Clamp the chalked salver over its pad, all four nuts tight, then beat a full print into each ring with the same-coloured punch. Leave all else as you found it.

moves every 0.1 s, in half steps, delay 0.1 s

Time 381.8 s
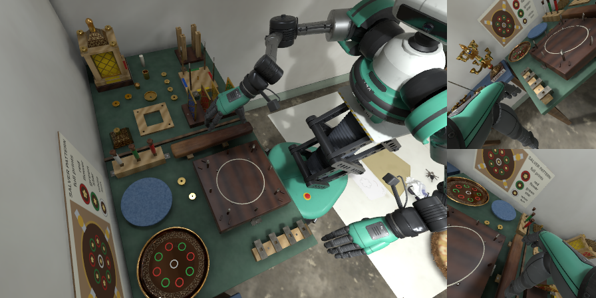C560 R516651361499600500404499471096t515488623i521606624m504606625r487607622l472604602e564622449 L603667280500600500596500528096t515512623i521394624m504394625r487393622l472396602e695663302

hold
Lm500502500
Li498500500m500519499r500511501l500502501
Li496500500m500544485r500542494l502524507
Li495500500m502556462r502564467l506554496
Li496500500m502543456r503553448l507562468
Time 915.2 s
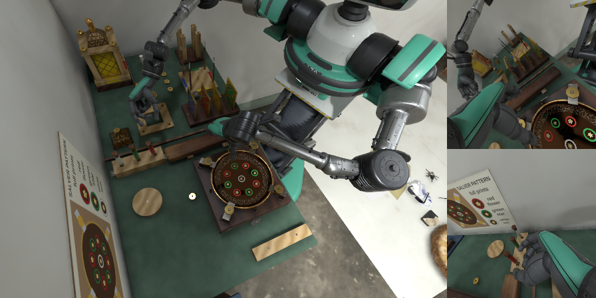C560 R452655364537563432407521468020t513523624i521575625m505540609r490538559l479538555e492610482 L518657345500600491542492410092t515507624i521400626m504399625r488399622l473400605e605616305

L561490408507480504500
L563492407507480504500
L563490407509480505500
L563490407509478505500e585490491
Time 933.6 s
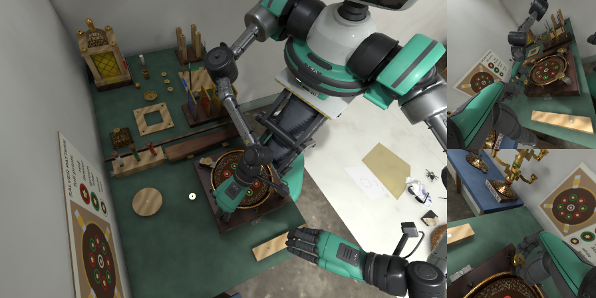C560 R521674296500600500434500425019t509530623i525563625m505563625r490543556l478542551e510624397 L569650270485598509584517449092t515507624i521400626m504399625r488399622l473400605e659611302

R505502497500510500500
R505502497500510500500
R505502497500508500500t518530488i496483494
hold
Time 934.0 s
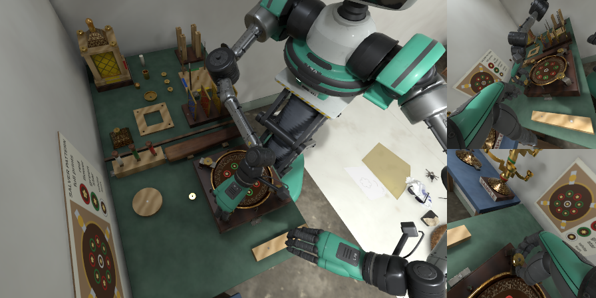C560 R521674297500600500429500429019t509530623i525564625m506563625r490543556l478542551e511624396 L569649270485599509584517449092t515507624i521400626m504399625r488399622l473400605e659611302

hold
R501500498500500500500t519531487
hold
Rt520531487
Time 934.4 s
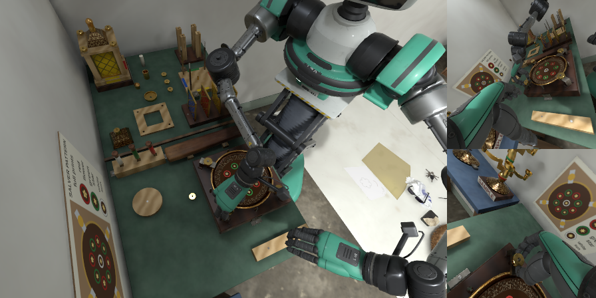C560 R521674297500600500429500430019t510529623i525564625m507563625r490543556l478542551e511624396 L569649270485599509584517449092t515507624i521400626m504399625r488399622l473400605e659611302

hold
Rt515524492i497487496m499490496
R505500497t505508498i499495499m500497499
R508502496501504498500t500499500i500501500m500501500
Rt500499500i500501500m500501500
Rt501498500i500502500m500501500
Rt502498500i500503500m500502500
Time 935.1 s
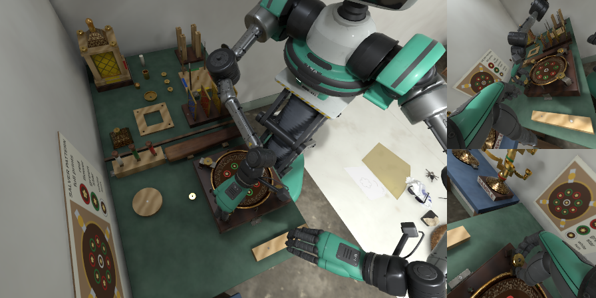C560 R521674296500600500428500431023t508527624i525565625m507565625r490543556l478542551e511624395 L569650270485598509584517449092t515507624i521400626m504399625r488399622l473400605e659611302

Rt503495500i500506500m500505500r500499501l500499501
Rt504489501i500513500m500512500r500499502
Rt504488500i500518499m500517499r500498506l501498505
Rt503491500i499518499m500511500r500499504l501499504
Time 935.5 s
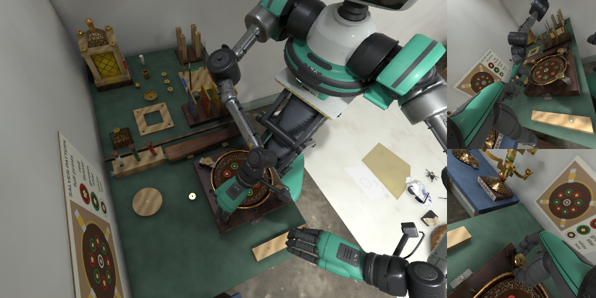C560 R522674296500600500428500431034t511522624i525570625m507571625r490542557l478541551e512624395 L569650270485598509584517449092t515507624i521400626m504399625r488399622l472400605e659611302

Rt502496500i499511499m500504500r500497504l501499506
Ri499499501r500499505
R500498500i500494501l500499504
Rl500500502
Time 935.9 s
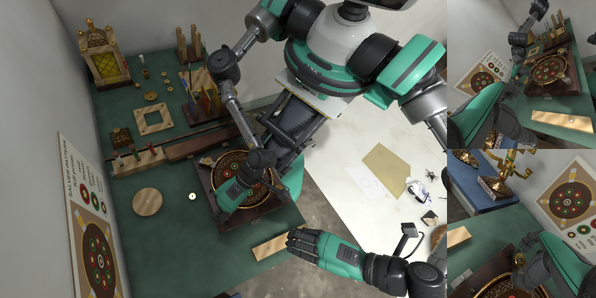C560 R522674296500600500428500431056t514513624i524587624m507581625r490539562l479540557e512624395 L569650270485598509584517449092t515507624i521400626m504399625r488399622l473400605e659611302

R500496500
R500484500r500500501
R506472502500496500500i500499500
R529462513500484500500
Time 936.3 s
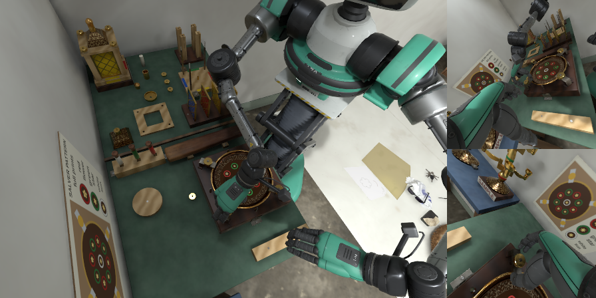C560 R522673296500600500428500431053t515513624i524581625m507581625r490540565l478539559e512624395 L569650270485598509584517449092t515507624i521400626m504399625r488399622l473400605e659611302

R560462528500472500500
R585472537500460500500
R598486542500454500500e481502521
R601496545500450500500
